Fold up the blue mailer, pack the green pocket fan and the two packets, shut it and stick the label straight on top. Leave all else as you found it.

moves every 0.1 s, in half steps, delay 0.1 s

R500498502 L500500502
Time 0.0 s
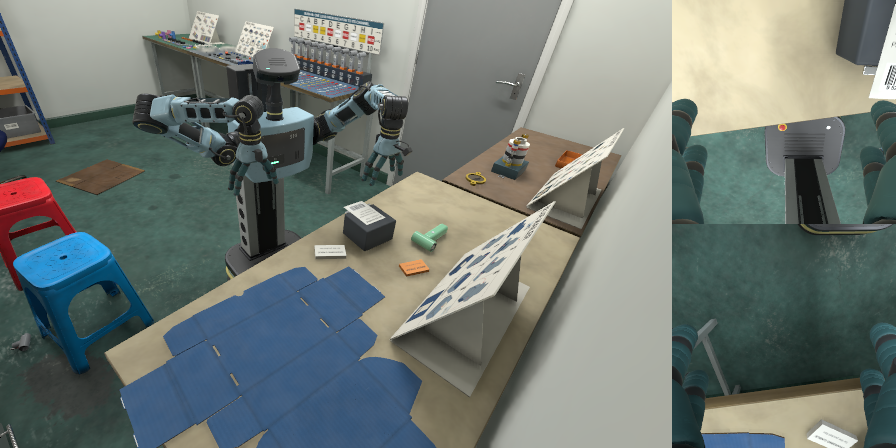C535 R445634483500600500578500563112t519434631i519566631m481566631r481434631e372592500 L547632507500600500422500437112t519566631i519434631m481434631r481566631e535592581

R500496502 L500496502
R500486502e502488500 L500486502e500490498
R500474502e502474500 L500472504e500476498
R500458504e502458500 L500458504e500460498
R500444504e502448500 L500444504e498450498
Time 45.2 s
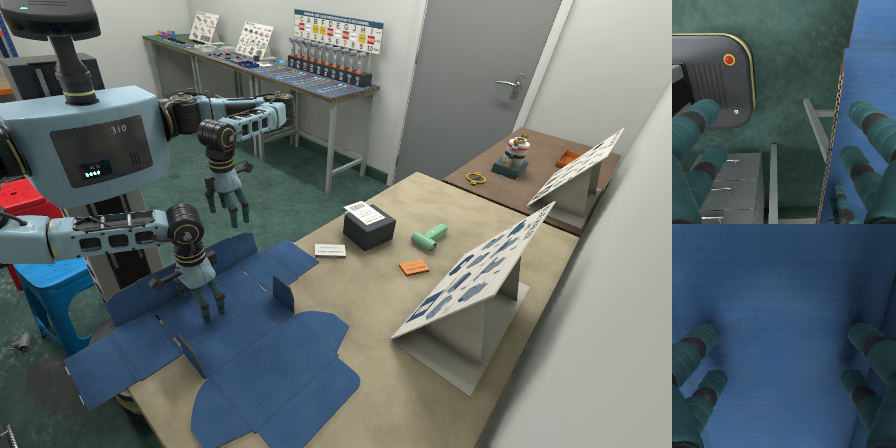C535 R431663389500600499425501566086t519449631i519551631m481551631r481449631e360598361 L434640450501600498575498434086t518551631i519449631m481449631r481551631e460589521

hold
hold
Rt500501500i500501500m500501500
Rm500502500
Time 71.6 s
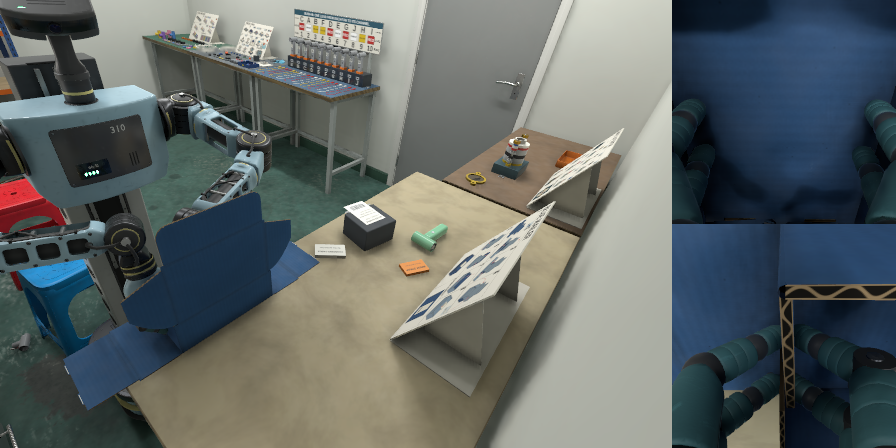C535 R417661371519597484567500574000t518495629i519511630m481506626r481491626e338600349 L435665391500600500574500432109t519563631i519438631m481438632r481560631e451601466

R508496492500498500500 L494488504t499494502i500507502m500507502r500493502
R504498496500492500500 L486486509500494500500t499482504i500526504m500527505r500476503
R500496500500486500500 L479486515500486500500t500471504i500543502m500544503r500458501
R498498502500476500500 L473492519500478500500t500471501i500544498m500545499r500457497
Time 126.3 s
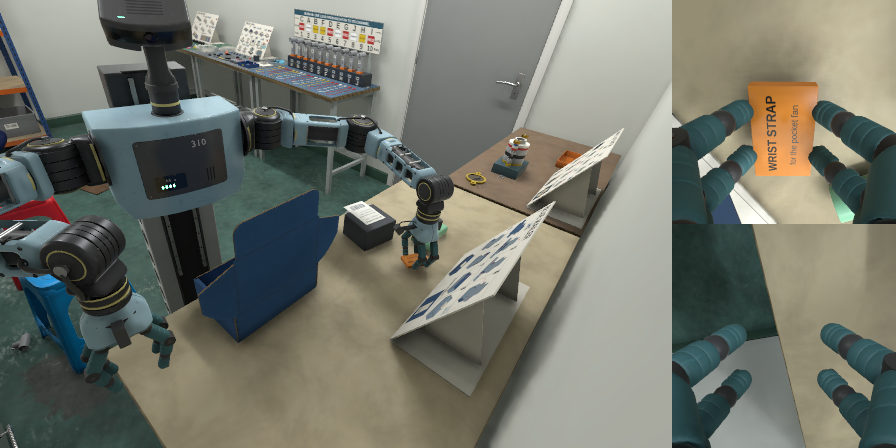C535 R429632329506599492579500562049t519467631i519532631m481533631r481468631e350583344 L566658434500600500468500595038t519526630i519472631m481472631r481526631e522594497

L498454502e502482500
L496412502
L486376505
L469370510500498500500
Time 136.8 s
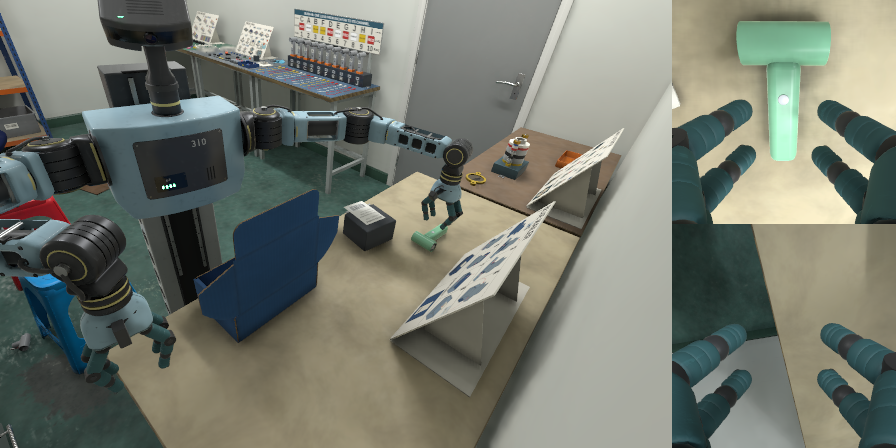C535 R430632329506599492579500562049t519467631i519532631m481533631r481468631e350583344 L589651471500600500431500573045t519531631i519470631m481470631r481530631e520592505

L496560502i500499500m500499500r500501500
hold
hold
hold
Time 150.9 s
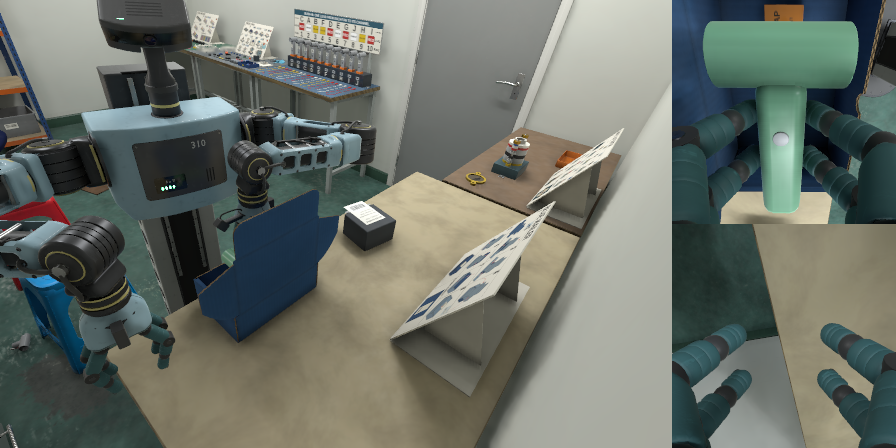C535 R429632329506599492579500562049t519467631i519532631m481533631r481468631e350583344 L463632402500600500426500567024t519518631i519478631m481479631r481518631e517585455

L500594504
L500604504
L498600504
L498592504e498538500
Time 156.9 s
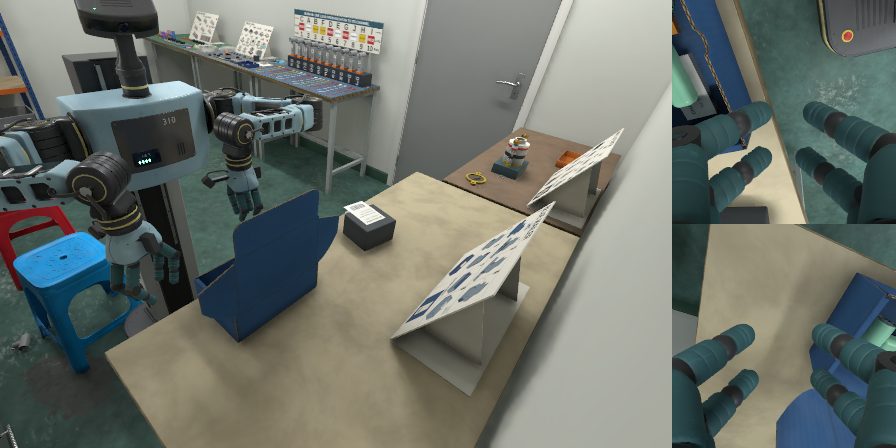C535 R423625365517598496528499596034t519475631i519524631m481526631r481475631e338583367 L451630436504600502450500587020t519520629i519484628m481484628r481516628e483585503

R534448496493408484500i500506501 L588484454505600490500e493490482
R534448496493408484500m500504501 L588482454505600488500e493484484
R534450494493408484500m500502500 L586482456505600488500
R536454492493406486500 L582478464503600488500
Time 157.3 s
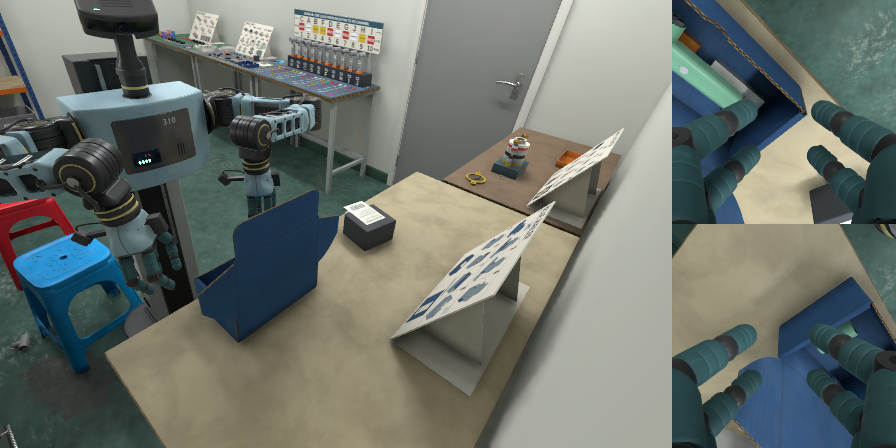C535 R429617364525597504480502598035t519474631i519525631m481525631r481475631e340580368 L464628429509600501500499600036t519526631i519474631m481474631r481526631e482584501

R541458488493410486500 L575476476501600488500
R549462482495422488500 L565472491497600490500
R559466473495442490500 L554470503492600492500
R572474460496464492500 L547468512490598491500
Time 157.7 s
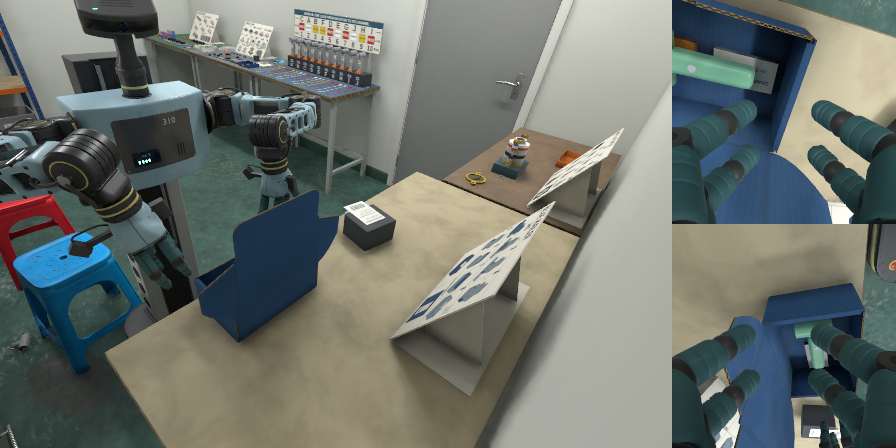C535 R435610362527595513437507578036t519474631i519526631m481526631r481474631e347580368 L477625424514599496551496586036t519526631i519474631m481474631r481526631e482582501

R579482450 L543466518488598493500e513496553
R562492459 L541466520488598493500
L541466522488600493500
L539464522490600493500
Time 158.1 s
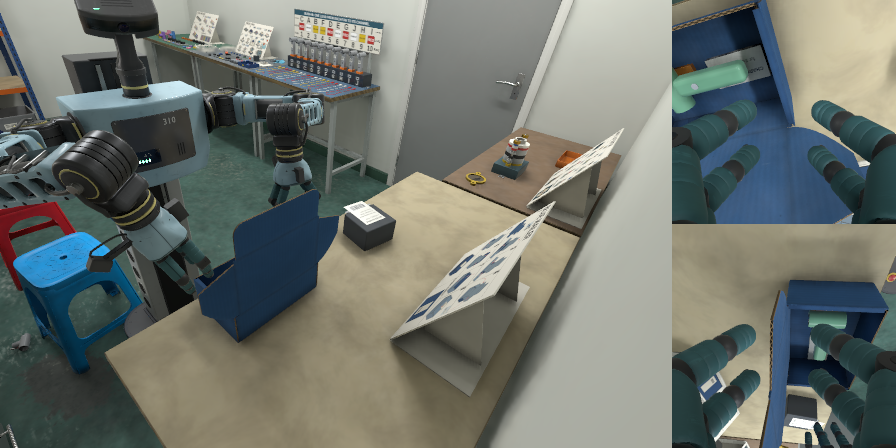C535 R446607356528594518426509566036t519474631i519526631m481526631r481474631e362578373 L484620426512598484587498549036t519526631i519474631m481474631r481526631e484582509

L539464522490600493500
R498498500498500500500 L539464522490600493500
L541466520488600493500
L541468516488598493500
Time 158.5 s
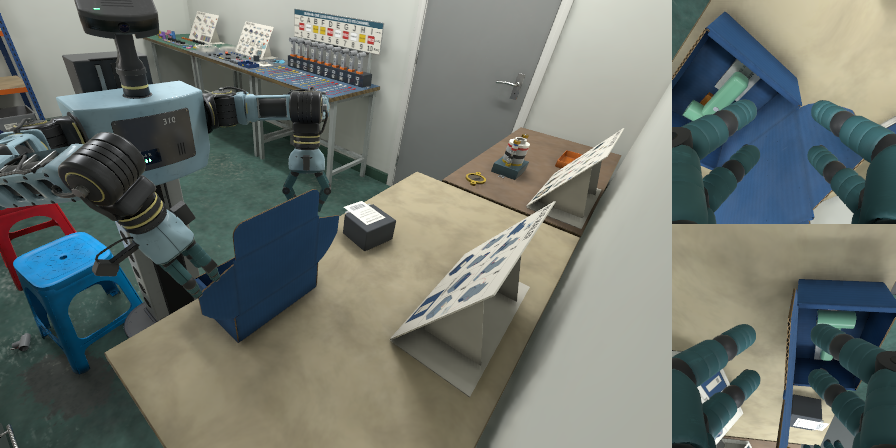C535 R448607354528594517426510567036t519474631i519526631m481526631r481474631e365578374 L490614428503597475600496498036t519526631i519474631m481474631r481526631e485583516

L544470508488596493500e498498498
L548472498490586493500
L557474485492572496500
L568478461494548496500
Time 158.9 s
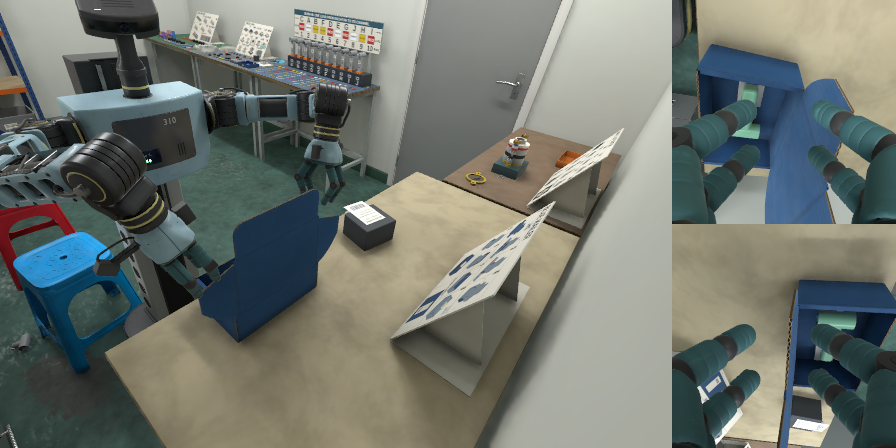C535 R448607354528595517426510566036t519474631i519526631m481526631r481474631e365578374 L497610430491595471586492450036t519526631i519474631m481474631r481526631e485584517

L573486446
L555494451
hold
L511498487
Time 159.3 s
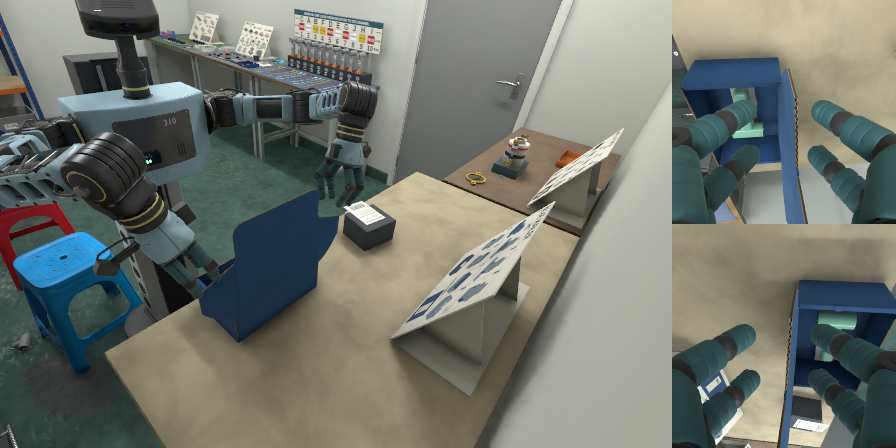C535 R448607354528595516426510566036t519474631i519526631m481526631r481474631e365578374 L507607423485595471574491433036t519526631i519474631m481474631r481526631e482581504

hold
hold
hold
R504514506502500502500t500505500i500496500m500495500r500504500 L494512496502500502500t500495500i500504500m500505500r500495500
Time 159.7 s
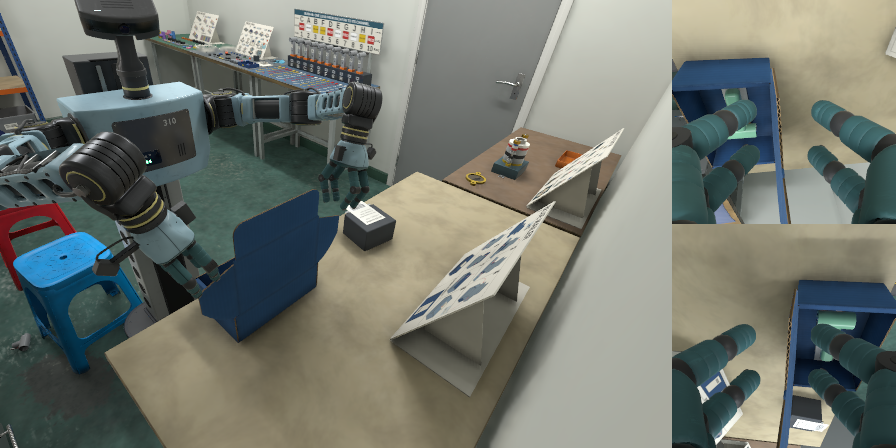C535 R448607354528595516426510566036t519474631i519526631m481526631r481474631e365578374 L509607422487595471574490433036t519526631i519474631m481474631r481526631e482581502

R507526512506500506500 L488524491506500506500
R513538517508500508500i500496500m500495500r500504500 L488524491i500504500m500505500r500495500
R515542519509500511500t500505500i500496500m500495500r500504500 L490518493t500495500i500504500m500505500r500495500
R515544519509500511500i500496500m500495500r500504500e535510518 L490520491504500504500i500504500m500505500r500495500
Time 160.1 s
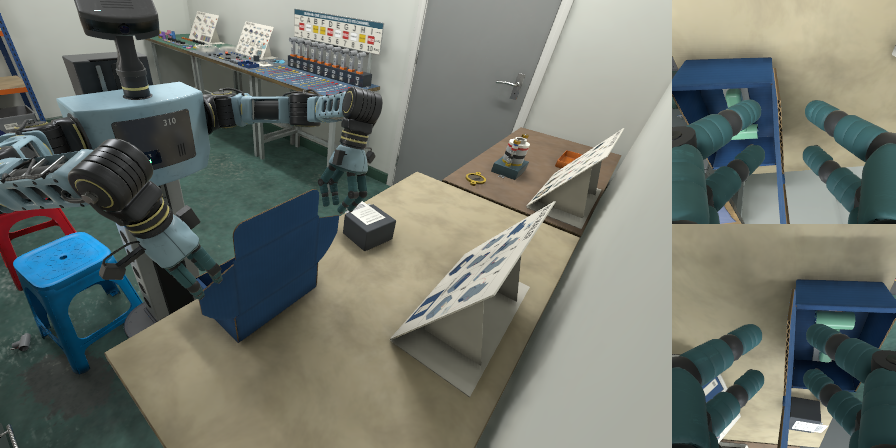C535 R449610355526595519426507566028t519478631i519522631m481522631r481478631e367579375 L508610421485595472574493433028t519521631i519477631m481479631r481522631e481581500

R515544519507500510500t500504500i500496500m500495500r500504500 L489528489506500506500t500495500i500504500m500505500r500495500
R515542519508500508500t500505500i500496500m500495500r500504500 L485536485508500508500t500495500i500504500m500505500r500495500
R515542517508500508500i500496500m500495500r500504500 L483542483508500508500t500495500i500504500m500505500r500495500
R511532513t500505500i500496500m500495500r500504500 L481544481510500509500t500495500i500504500m500505500r500495500
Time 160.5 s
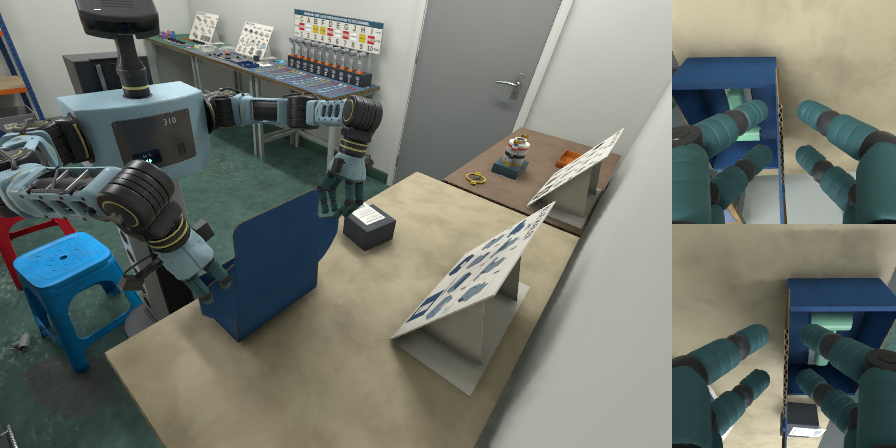C535 R452617358520595523425500567018t519483631i519518631m481516631r481482631e372581377 L507613419482595475574497433018t519516631i519482631m481484631r481516631e480582497

R505518510504500504500t500505500i500496500m500495500r500504500 L481542483510500509500t500495500i500504500m500505500r500495500
R500506506t500505500i500496500m500495500r500504500 L485530489t500495500i500504500m500505500r500495500
Rt500505500i500496500m500495500r500504500 L490516495504500504500t500495500i500504500m500505500r500495500
Rt500505500i500496500m500495500r500504500 Lt500495500i500504500m500506500r500495500
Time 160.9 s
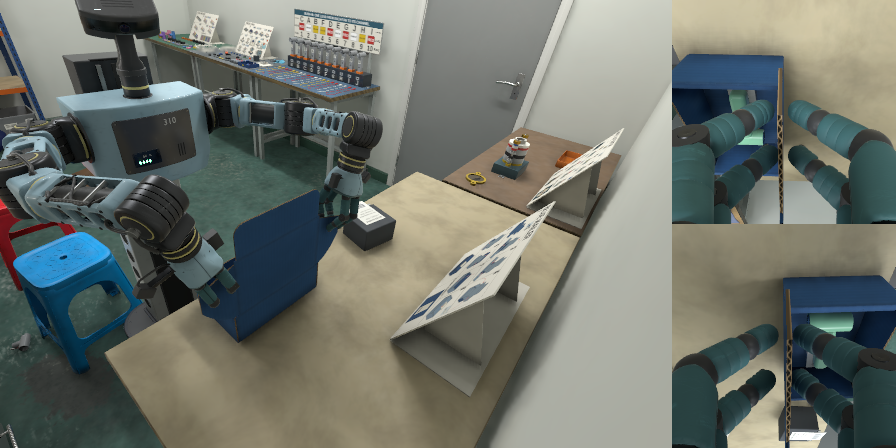C535 R454621359518595526425496566008t519490631i519513631m481511631r481486631e376582379 L504620416477595480574503433007t519509631i519486631m481489631r481510631e478585492

R496498504500502500500t500505500i500496500m500499500r500504500 L496502502500498500500t500498500i500504500m500503500r500495500
R496500504500508500500t500499500i500496501r500504501 L496502504500492500500t500501500i500504500m500500499r500500499
R494500506498518500500t500502499i500497499m500494498r500502499 L492502506500482500500t500497499i500502499m500506498r500496498
R489500509498530500500t500507496i500490495m500487494r500509495 L488500509500470498500t500492497i500509496m500513494r500489495
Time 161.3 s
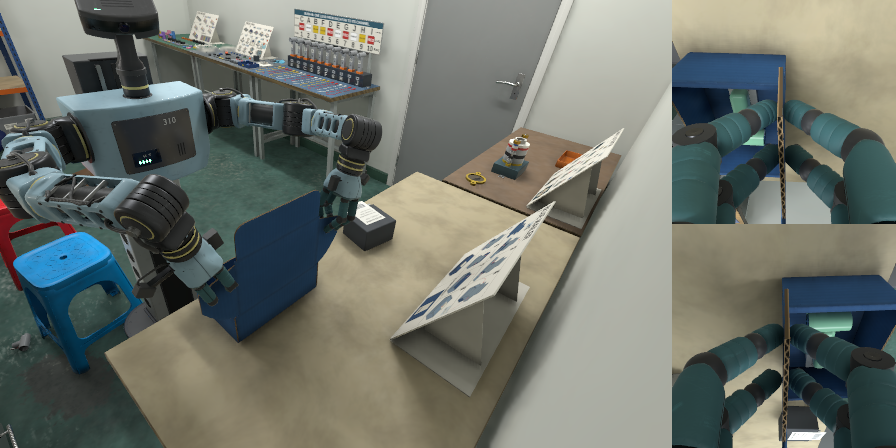C535 R453621360518595526426496567001t519493632i519510631m481509632r481491631e375582379 L504621416477595480575504434001t519507631i519490631m481491632r481508632e478585491

R485498515498540500500t500513494i500485492m500481491r500515492 L483500511500460498500t500487494i500515492m500520490r500482491
R485498519498548500500t500513494i500485492m500480490r500515492 L481500513500452498500t500487493i500517491m500521489r500480490e521502551
R483498519498550500500t500513494m500481490 L479498513500450498500i500516492r500481490e518502549
R485498521498552498500 L477498513498448498500e515502551
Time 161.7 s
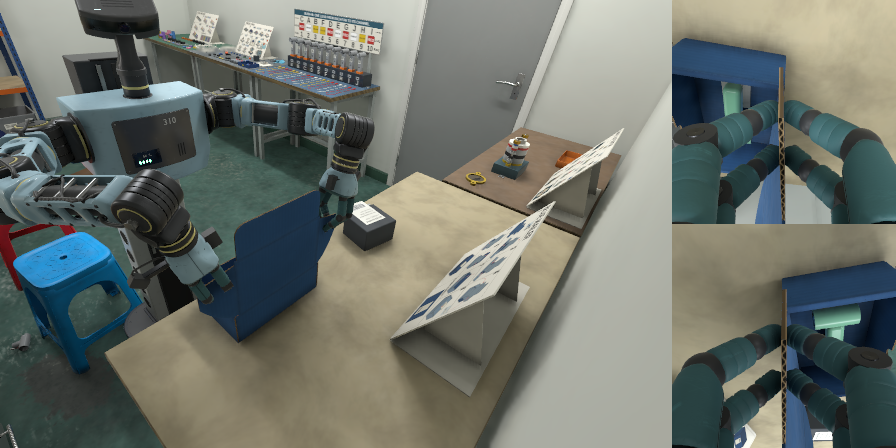C535 R452621361522595521439497579000t519494631i519507630m481507631r481493630e369583375 L502621417482595476586503448000t519505631i519491630m481492631r481506631e481586498

R485498523496552496500 L475500513496448496500t500488494e514504549
R485498525496552496500t500512494e457498484 L473500513496448496500r500482491
R485500525496552494500e461494486 L471500511496448496500
R487500527496552494500e460488490 L471500511494448496500
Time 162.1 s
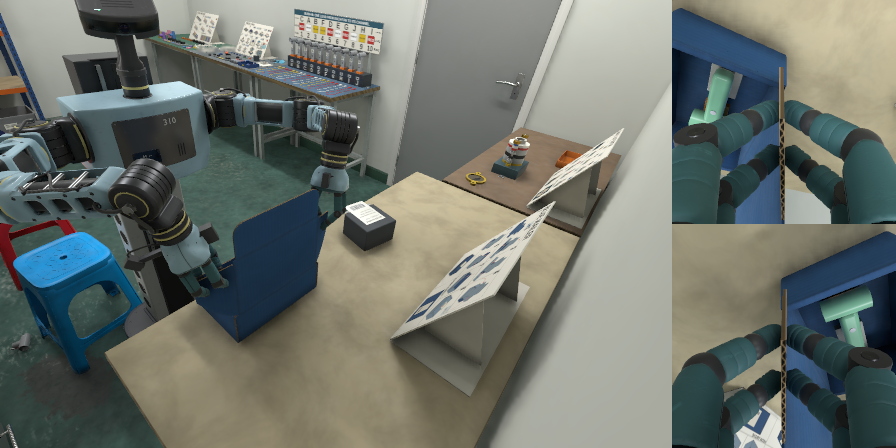C535 R450621364528595511463500593000t519494631i519507630m481507631r481493630e361583371 L499621418491595471596501474000t519505630i519491630m481492631r481506631e484586506

R489500527496554494500e468492492 L472502509494448496500
R489500527498554494500e476492495 L472502507494448496500
R491502528498552492500 L472502505494448496500
R493502526498552492500 L472504505492446498500
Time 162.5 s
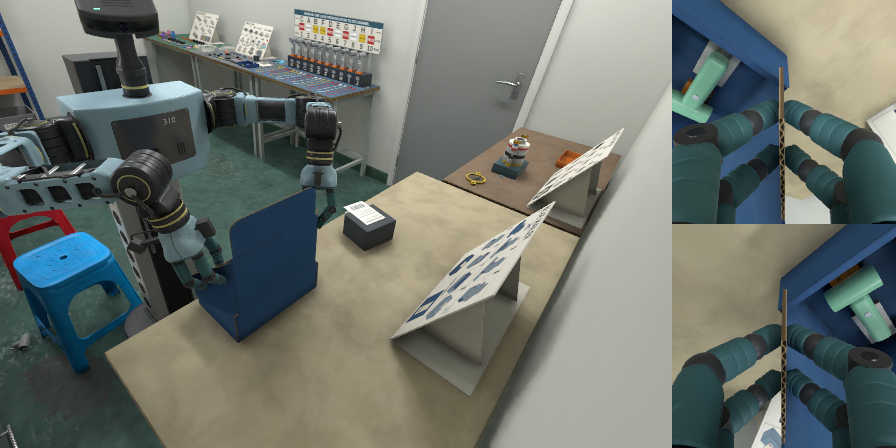C535 R449621367533595501490503600000t519494630i519507630m481507631r481493630e355581370 L495621419503594467600497501000t519505630i519491630m481492631r481506631e485586512

R495502526496552492500 L472504503492446498500
R497502526498552492500 L474504501492448498500
R497502526499552490500 L474504499492448498500
R497504528499552488500 L474506499490448497500
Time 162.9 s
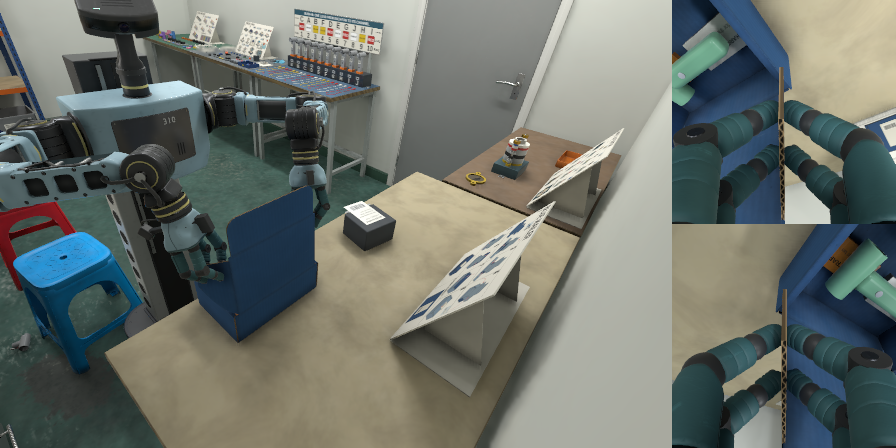C535 R448621371535593489518504598000t519494630i519507630m481507631r481493630e353580369 L492621420514593466596496529000t519505630i519491630m481492631r481506631e485585514

R497506528497552486500 L472506499486448495500
R499506528497552486500 L472508499484448495500
R499508528497552484500e512492505 L472508499484448495500
R499508528497550482500e512492505 L474510499482450495500
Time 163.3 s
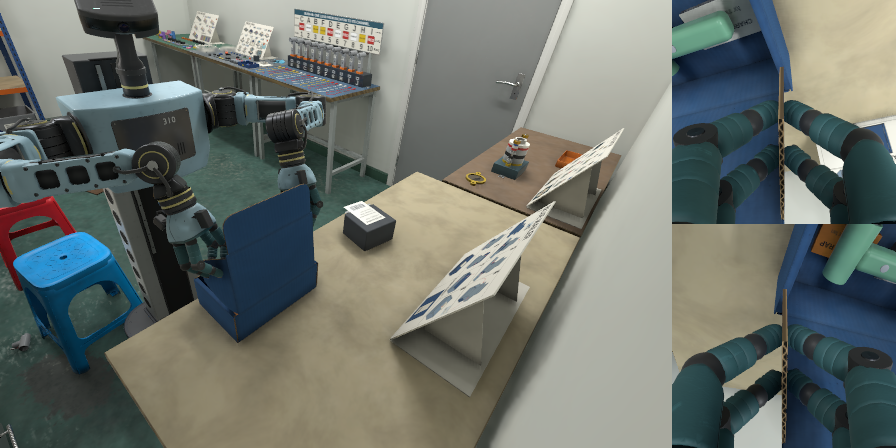C535 R448622375537590478544504589000t519494630i519507630m481507631r481493630e353580369 L488622420526590466584496554000t519505630i519491630m481492631r481506631e485585513

R499510528495548480500e514494505 L474510499480452493500
R495514528491542478500e510498503 L474514503476458491500
R491518528487536473500 L474518507475464487500
R485524527482524469500 L473524513473474479500
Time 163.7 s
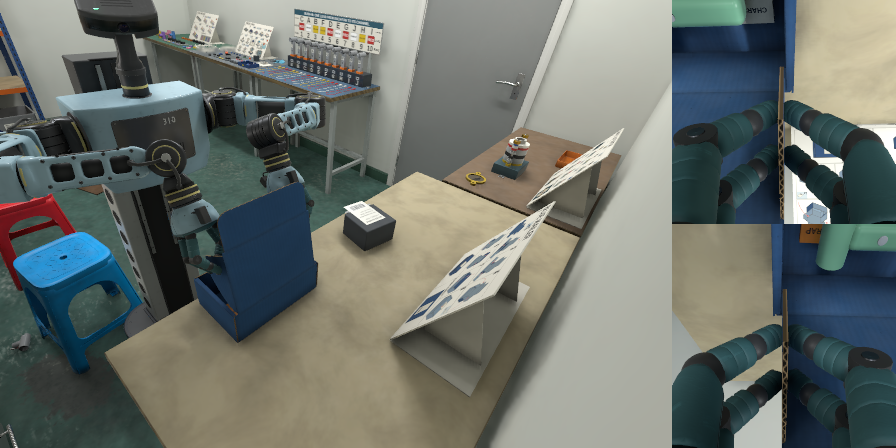C535 R447624378538586466566500575000t519494630i519507630m481507631r481493630e355578370 L484624419538586465568500574000t519505630i519491630m481492631r481506631e485586511

R479528525478514467500 L473528517471486474500
R477534523474504467500 L475534521470496468500
R475536521470498466500i500485492r500513494 L477536523470502466500
R477538519470496468500 L479538521472504466500
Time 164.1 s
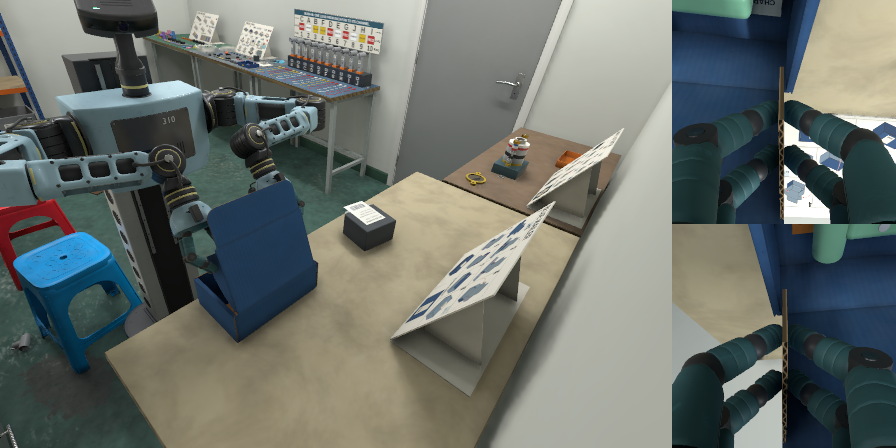C535 R445627382547574453573496568000t519494630i519507630m481507631r481493630e353580369 L480627421552575458560504580000t519505630i519491630m481492631r481506631e485588513

R479536517471496472500 L483536519476506469500
R485528511479496481500 L487526513483504477500
hold
hold
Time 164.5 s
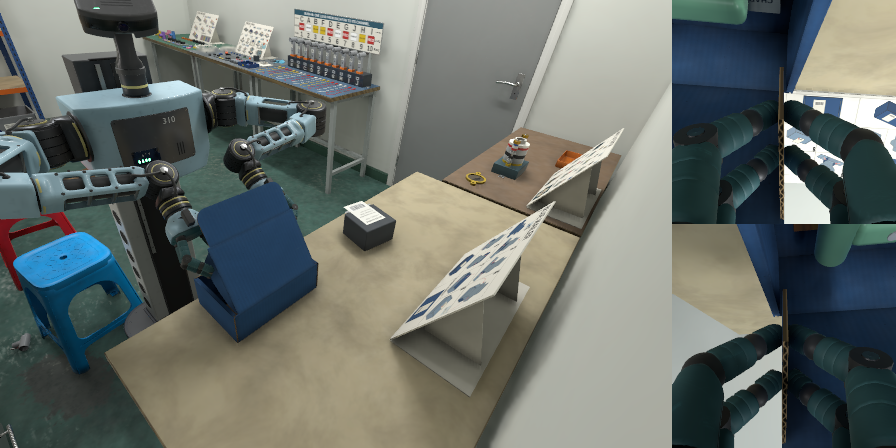C535 R442632385559559444571496570000t519494630i519507630m481507631r481493630e352585368 L478632424562559448562504578000t519505630i519491630m481492632r481506631e486593516

hold
hold
R500502500500500500500
Lt500491496i500512495m500516492r500486493
Lt500497499i500504499m500506498r500495498
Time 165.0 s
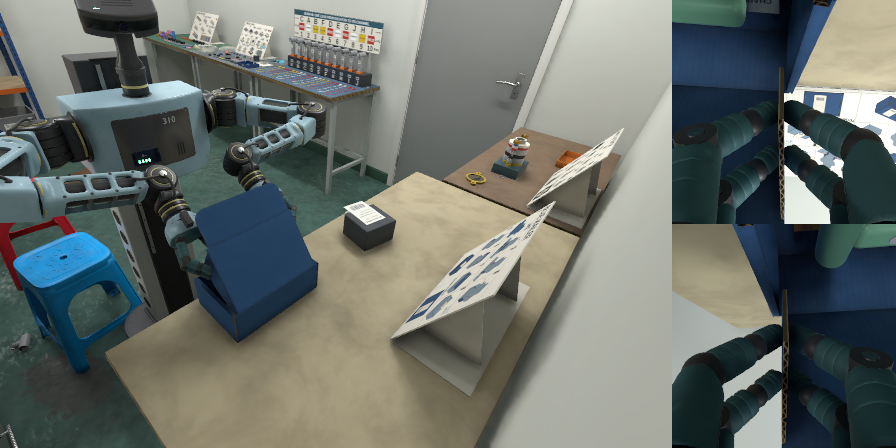C535 R442632385560556443571496571000t519494630i519507630m481506631r481493630e351585368 L477633425563556447563504578000t519505631i519491630m481492632r481506631e486593516

L494496504t500501500i500499500m500499500r500501500
L475480521t500503500i500497500m500497500r500503500
Re500500500 L452460538502502498500t500505500i500495500m500495500r500505500e500478504
L430444536513514487500t500514499i500486500m500487499r500515499e499462486
L419438524529528473500t500515499i500490500m500489499r500516499
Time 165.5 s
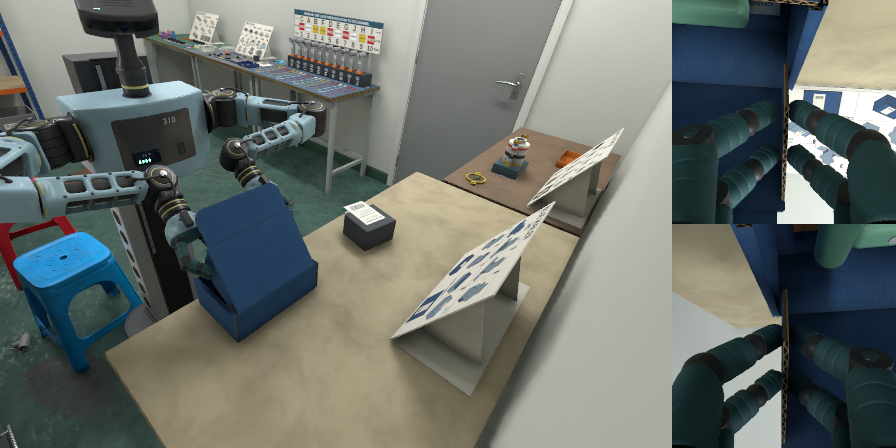C535 R442632385560556443571496571000t519494630i519508630m481506631r481493630e351585368 L474629428563556446563503578008t519511631i519487630m481488632r481511631e486593517

L414440506544540458500t500513498i500494500r500509499
L414442492555548449500t500504500m500497500
L417440484561554443500t500498501r500499500
L423436476563556443500
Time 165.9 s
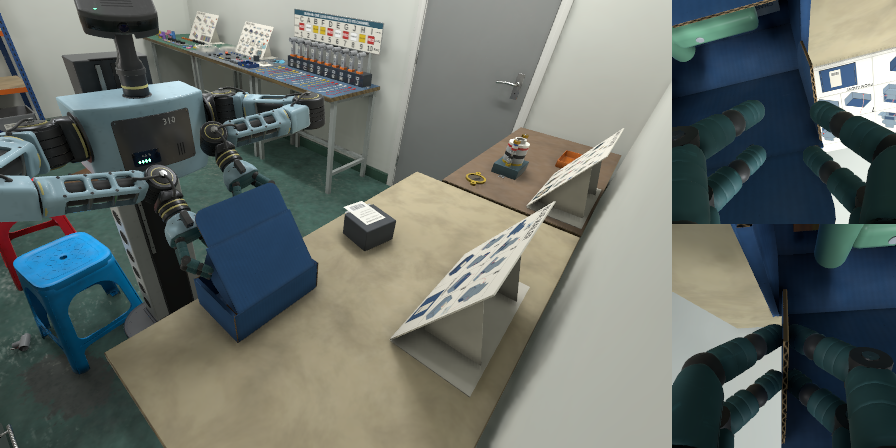C535 R442632385560556443571496571000t519494630i519508630m481506631r481493630e352585368 L461620429563555446575474561029t519524630i519479631m481479631r481522631e484584509

L431430470563556443500
L438426465563556443500
L442424463563558441500
L448424457563558441500e450418463
